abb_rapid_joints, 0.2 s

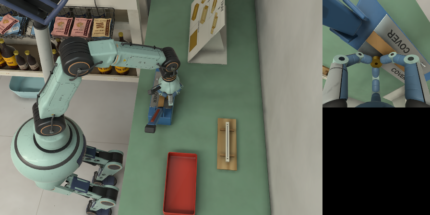R joints -22 13 97 -5 59 -75, 438 167 79, 0 -1 -100, -15 99 -1, 21, tips 0 -19 132, 16 9 132, -16 8 132. Torso joints 144. Base. Camera 512 -677 1334, -7 53 -84, 100 8 -4
MoveAbsJ [-21.6,13.3,96.9,-5.5,59.3,-74.6], vmax, fine, tool0;
g_MoveTo 21.0;
Set_thumb [0.0,-18.8,132.2];
Set_index [16.1,9.0,131.9];
Set_middle [-16.4,7.9,132.2];
Set_torso [143.7];
Set_base [0.0,0.0,0.0];

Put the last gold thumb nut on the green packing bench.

MoveAbsJ [-21.7,13.4,96.6,-5.5,59.8,-100.5], vmax, fine, tool0;
g_MoveTo 6.3;
Set_thumb [0.0,-13.9,128.9];
Set_index [9.6,4.9,127.7];
Set_middle [-7.8,4.8,127.3];
